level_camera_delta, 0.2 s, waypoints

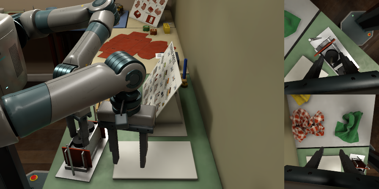R -39 512 479, 0 100 0, -98 0 19, 60. L -236 651 717, 0 100 1, -75 0 66, 61. Base. Camera 758, -1 54 84, 100 1 0

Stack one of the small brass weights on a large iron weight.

R500500500 L498476502 B500500500
